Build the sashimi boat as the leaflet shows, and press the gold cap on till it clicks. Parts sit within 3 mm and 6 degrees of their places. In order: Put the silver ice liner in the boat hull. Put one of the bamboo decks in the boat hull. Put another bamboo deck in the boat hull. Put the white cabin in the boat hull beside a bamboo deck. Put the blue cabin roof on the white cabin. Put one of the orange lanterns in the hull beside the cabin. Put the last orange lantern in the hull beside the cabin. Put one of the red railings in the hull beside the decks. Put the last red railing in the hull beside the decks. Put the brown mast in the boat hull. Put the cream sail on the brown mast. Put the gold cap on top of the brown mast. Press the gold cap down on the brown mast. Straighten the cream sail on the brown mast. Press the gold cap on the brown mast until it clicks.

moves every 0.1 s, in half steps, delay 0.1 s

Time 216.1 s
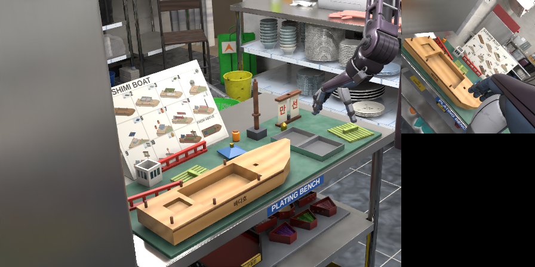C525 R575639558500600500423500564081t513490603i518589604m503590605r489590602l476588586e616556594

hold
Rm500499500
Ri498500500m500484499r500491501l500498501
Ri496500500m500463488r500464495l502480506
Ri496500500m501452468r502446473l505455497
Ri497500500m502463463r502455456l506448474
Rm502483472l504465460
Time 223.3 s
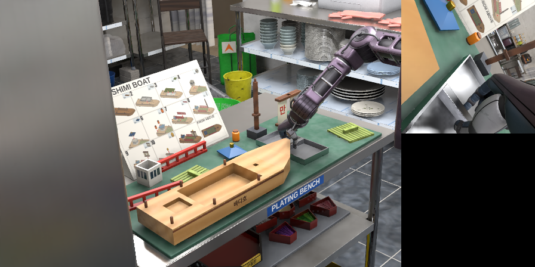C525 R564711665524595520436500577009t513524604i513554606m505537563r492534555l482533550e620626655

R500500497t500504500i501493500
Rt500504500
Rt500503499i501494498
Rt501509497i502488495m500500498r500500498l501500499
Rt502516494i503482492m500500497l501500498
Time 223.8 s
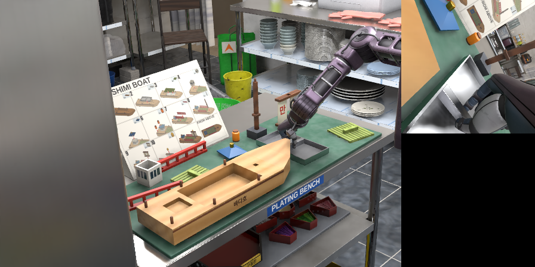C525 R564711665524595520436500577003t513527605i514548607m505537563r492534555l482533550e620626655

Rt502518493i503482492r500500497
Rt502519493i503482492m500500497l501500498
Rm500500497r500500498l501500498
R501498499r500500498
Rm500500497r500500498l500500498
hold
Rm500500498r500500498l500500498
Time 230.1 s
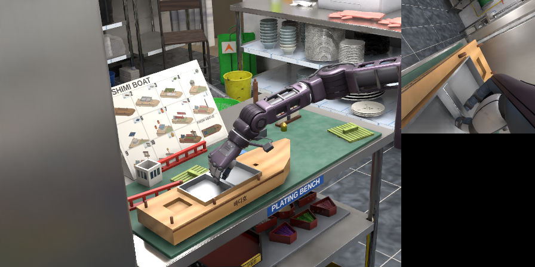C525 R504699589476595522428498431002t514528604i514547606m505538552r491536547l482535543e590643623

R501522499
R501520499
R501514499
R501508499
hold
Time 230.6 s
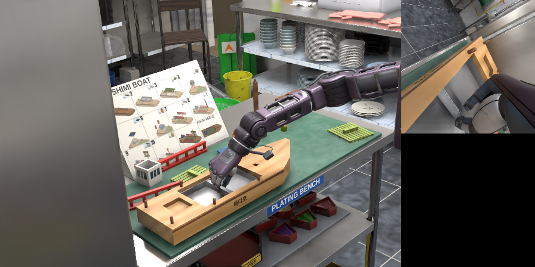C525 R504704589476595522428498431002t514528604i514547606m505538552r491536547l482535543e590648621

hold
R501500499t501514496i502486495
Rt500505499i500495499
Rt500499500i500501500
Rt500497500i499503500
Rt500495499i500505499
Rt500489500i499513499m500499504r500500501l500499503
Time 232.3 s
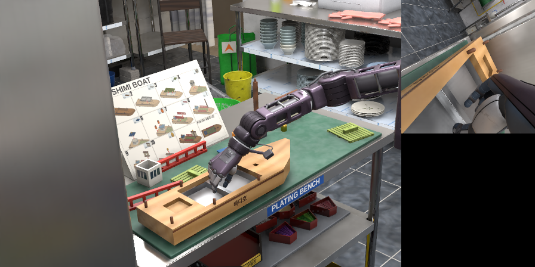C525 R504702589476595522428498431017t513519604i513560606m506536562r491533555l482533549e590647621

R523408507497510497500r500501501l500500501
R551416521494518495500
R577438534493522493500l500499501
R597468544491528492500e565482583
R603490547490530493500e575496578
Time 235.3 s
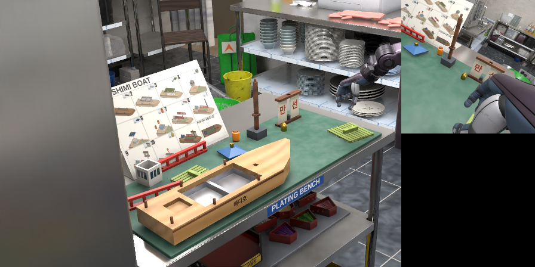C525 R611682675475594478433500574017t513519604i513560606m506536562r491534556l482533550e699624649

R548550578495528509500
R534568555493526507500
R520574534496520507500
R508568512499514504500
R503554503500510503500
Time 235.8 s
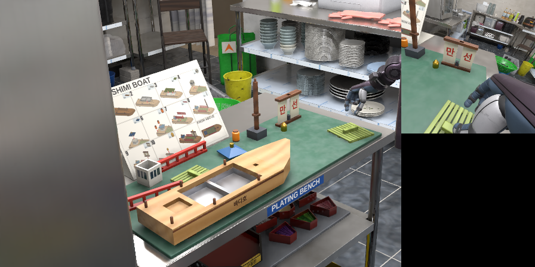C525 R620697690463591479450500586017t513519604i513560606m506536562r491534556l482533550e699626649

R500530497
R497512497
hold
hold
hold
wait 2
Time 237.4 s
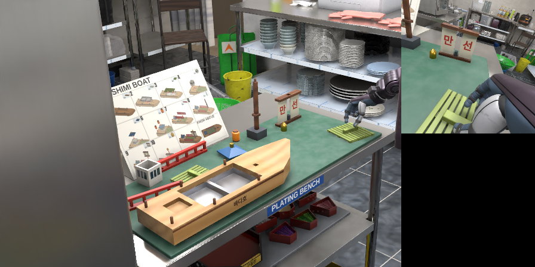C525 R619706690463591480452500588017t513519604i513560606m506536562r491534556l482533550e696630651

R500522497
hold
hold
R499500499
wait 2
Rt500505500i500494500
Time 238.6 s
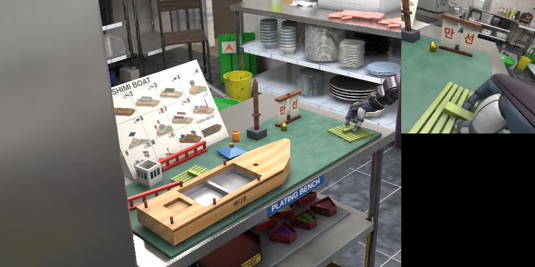C525 R619710690463591479452500588007t513525604i513552606m506536562r491534556l482533550e694632651

Rt500504500i501493500
Rt500502500i500496499
Rt501507498i501493497m500500498r500500498l500501498
Ri501493497m500500497l501500498
Rt501510497i502491497r500500497
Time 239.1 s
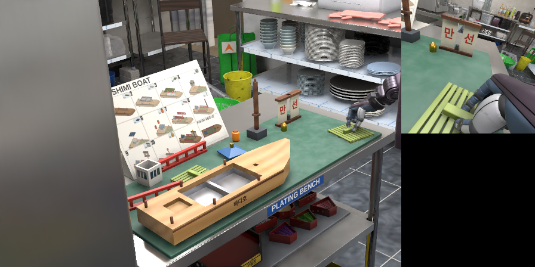C525 R619710690463591480452500588004t513526605i513549606m506537562r491534555l482533549e694632651

Rm500500497l501500498
Rm500500497r500500498
Rt500508498r500500498l500500498
hold
R498496496t501508498m500500498r500500498l500500498
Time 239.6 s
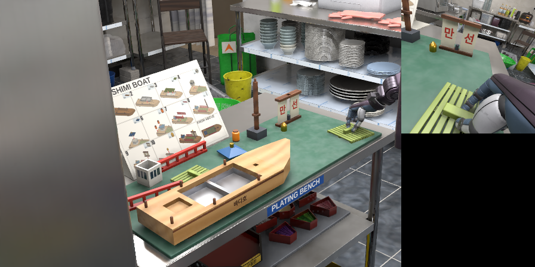C525 R619710690463591479452500588004t513526604i514549606m506537557r492534552l482533546e694632651

R499478499
R499454499
R497428495
R489408488500498500500r500501499l500501499
R476400476500496500500
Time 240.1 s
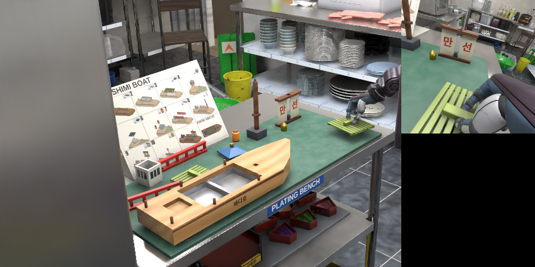C525 R619701689463591480452500588004t513526604i514549606m506537556r492534550l482533545e697629650

R458406463
R438428447500496500500
R423450436500496500500
R413476430500496500500
R411494425500496500500e449524532
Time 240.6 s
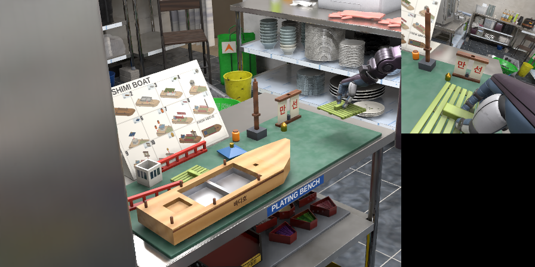C525 R606683679464591479449500586004t513526604i514549606m506537556r492535549l482534544e698625650

R411502423499494501500
R412502421499494501500
R415504418500494500500t502509498m500501499r500501499
R418502418500496500500
R419500417500494500500e411532522
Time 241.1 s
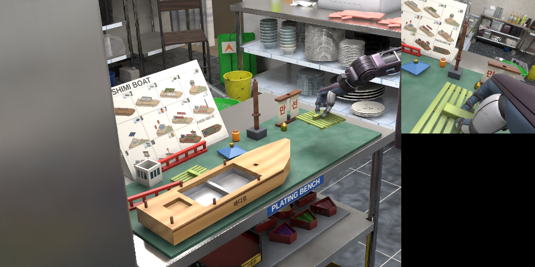C525 R586683660464591477446500584004t513527605i514549606m506537555r492535549l482534544e683633657

R419500417e403530518
R419498414500494500500
R420498415500494500500
R420498415500494500500
R419500416500496500500e386526489
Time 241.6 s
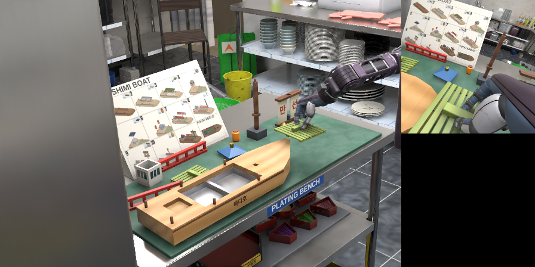C525 R566683640466591475442500582004t513527605i514549606m506538555r492535549l482534544e659641661

R418500415500496500500e386518483
R415498418500496500500e383494481
R414498422499494501500e384472476
R413498427e384452471
R411498428500496500500e386446462
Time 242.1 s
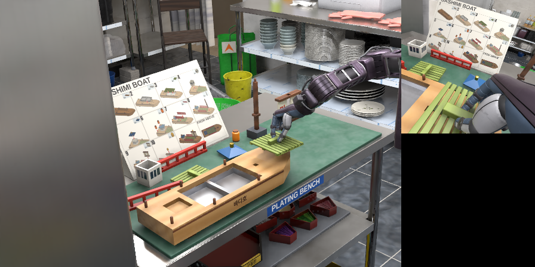C525 R546683621466590473439501579004t513527605i514549606m506538555r492535549l482534544e631642657

R409496431500496500500e395466452
R406498434500496500500e405488441
R407498438501496501500e414500437
R413506444e424508435
R427516450e439514440
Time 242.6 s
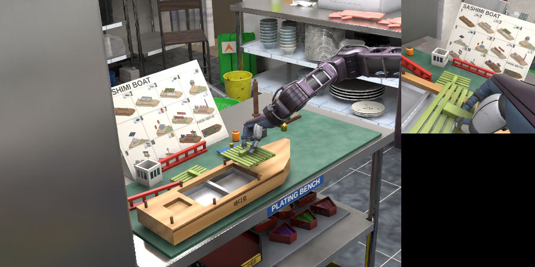C525 R523683605468591473437501577004t513527605i514549606m506538555r492535549l482534544e606635645

R450530466
R472540480
R490542493
R500536497
R501520499
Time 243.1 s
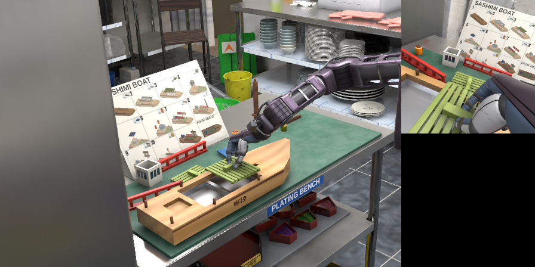C525 R514691599467591473436500577004t513527605i514549606m506538555r492535549l482534544e596641634

hold
hold
hold
Rt502509498
hold
R504500498
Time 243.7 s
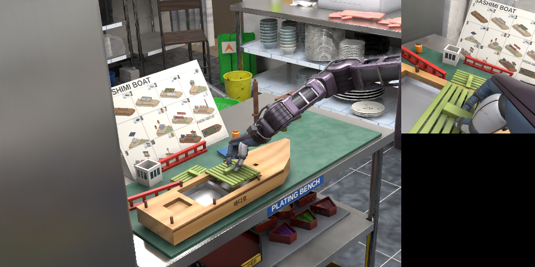C525 R514693599467590473436500577004t514527605i514549606m506538555r492535549l482534544e597642634

hold
hold
R501498499
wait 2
R500500497500496500500
R500502497501494499500
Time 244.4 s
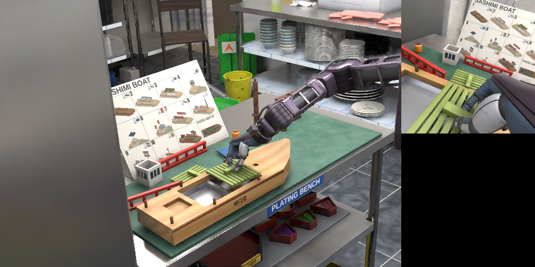C525 R514693600467590473436500577004t514527605i514549606m506538555r492535549l482534544e597642634

R500504500501494499500
R500502500501494499500
R501502499501494499500
R501502499501494499500
R501506499
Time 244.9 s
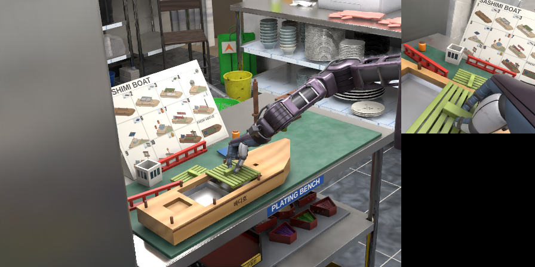C525 R514694600470591472432500574004t514527605i514549606m506538555r492535549l482534544e597642635

R501508499500498500500
R501510499
R501512499
R503514500
R506516500e500500500
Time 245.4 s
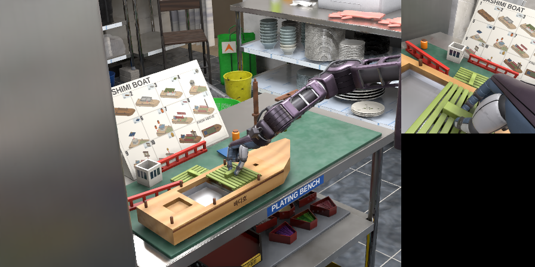C525 R514696600470591472431500573004t514527605i514549606m506538555r492535549l482534544e598644635

R504512501e501500501
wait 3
Rt500505499i500496499
Rt500501500i500499500
Rt500498500i500502500
Rt500496500i500504500
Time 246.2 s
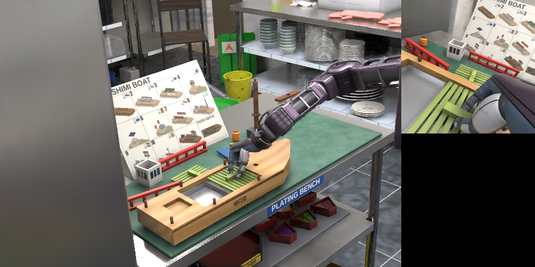C525 R515699600470591472431500573005t514526605i514550606m506538555r492535549l482534544e598644635

Rt500490499i500512499m500500502r500500502l500500501
Rt499491499i499511499m500501503r500500503l500499503
Rt499496499i499507499m500499506r500500503
Rt499500500m500499505r500500503
Rl500500501
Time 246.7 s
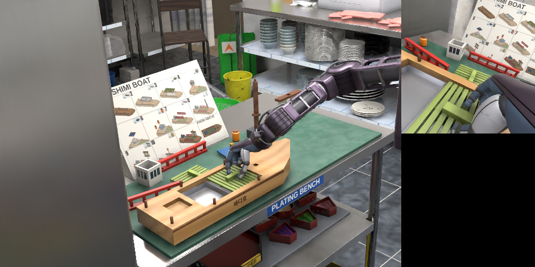C525 R515699600470591472431500573019t513517604i513561605m506537559r492535551l482533547e598644635

Rm500500502l500500501
R501488499r500500502l500500501
R501470499l500500501
R508460515500506500500l501500501
R521468540500518500500r500499502l501500502
R532480563500528500500r500499501e529486534
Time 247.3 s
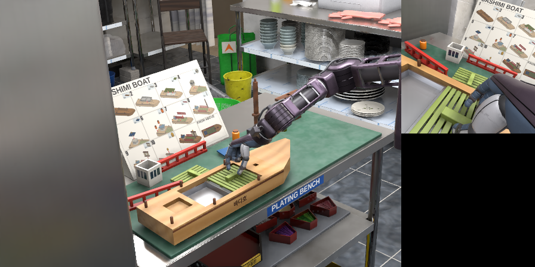C525 R515695601470591472432500573018t513518605i513561605m506537562r492535554l482533548e598642636

R536488573500534500500
R538494572500536500500r500499500
R535496569500536500500e527488527
R535498566500536500500e515466522
R532496563500538500500e508452518
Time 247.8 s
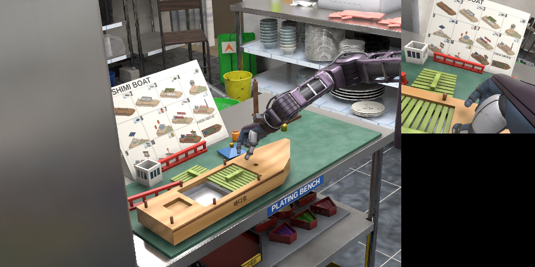C525 R524691620463591481457501590018t513518605i513561605m506537562r492534556l482533550e606638645

R533496562501538499500e502448513
R532496561501538499500e500450508
R530496562501538499500e500454506
R530494562500538500500e503456505
R530496562500538500500e502458504
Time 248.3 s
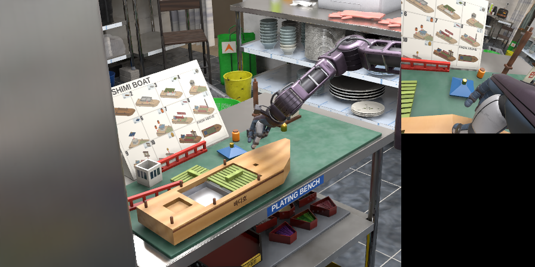C525 R531691636459591494487501599018t513518605i513561605m506537562r492534555l482533550e607626647

R533494565501538501500
R533494568503536500500
R535496572501536499500
R532496569500532500500
R532496563500528500500
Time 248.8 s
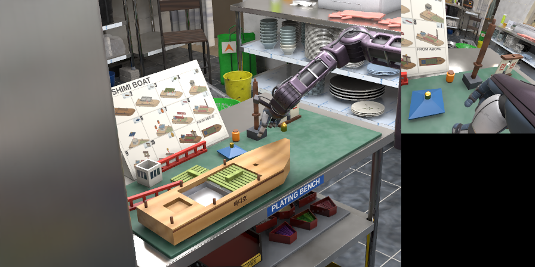C525 R539690654459591507518500598018t513518605i513561605m506537562r492534555l482533550e611624650

R524496545500518500500
R513496522
hold
R500498497
Re482464487
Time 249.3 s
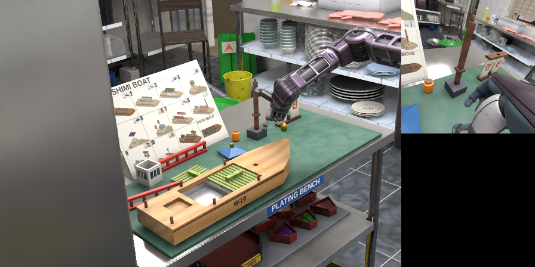C525 R543689662460591511528501596018t513518605i513561605m506537562r492534555l482533550e614624652

hold
hold
hold
hold
B501504499
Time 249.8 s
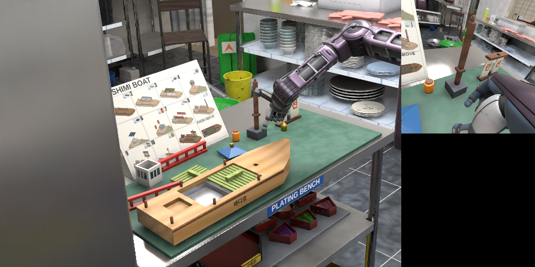C525 R543690662460591511528501596018t513518605i513561605m506537562r492534555l482533550e612620650

B502512498
B503523496
B504532494
B505541493
B507548491
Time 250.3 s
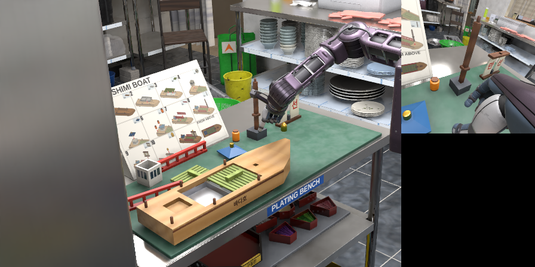C525 R539690657460591512529501596018t513518605i513561605m506537562r492534555l482533550e607620645

B508555490
B509560489
B509565488
B510570487
B510572487
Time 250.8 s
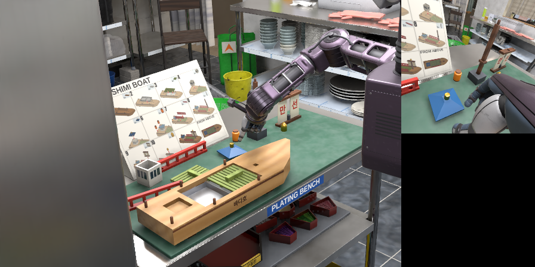C525 R519690640460591513533501594018t513518605i513561605m506537562r492534555l482533550e585620623

B510573487
B510573487
B510572487
B510569487
B509565488
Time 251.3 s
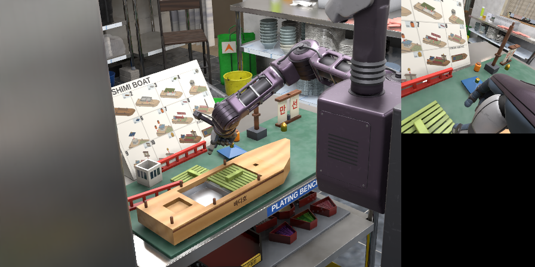C525 R498690622461591515537500593018t513518605i513561605m506537562r492534555l482533550e565620605

B509562489
B508556490
B507548491
B505540493
B504532494
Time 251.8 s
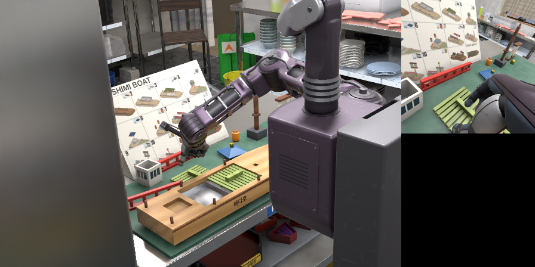C525 R478690607462591517540500591018t513518605i513561605m506537562r492534555l482533550e545620587

B503523496
B502513497
hold
hold
hold
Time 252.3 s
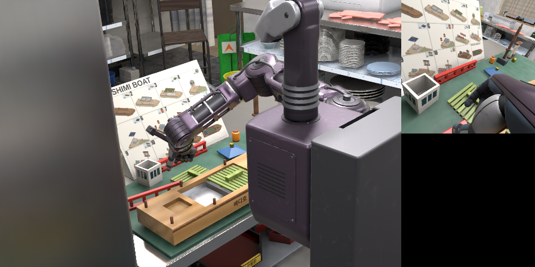C525 R471690602462591517542500591018t513518605i513561605m506537562r492534555l482533550e538620581

hold
hold
R508504510500504500500i500499500
R518508527500508500500t500505499i500496499r500500499
R531514544500518500500t500501500i500501500r499500500
